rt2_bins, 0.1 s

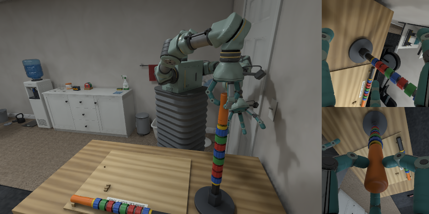R 583 -409 469, 0 -1 -100, -30 -95 1, 25, tips 0 -20 133, 18 11 133, -18 10 133. L 583 -202 296, 52 -36 -78, 84 2 55, 142, tips 0 82 147, 71 -41 147, -71 -41 147. Base. Camera 841 -910 671, -72 60 -35, 65 76 -4

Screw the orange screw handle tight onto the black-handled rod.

0 128 128 128 128 129 123 238 128 126 127 129 129 127 127 129 127 128 128 128 128 128 128 0 128 128 128 128 128 128 128 128 128 128 128 128
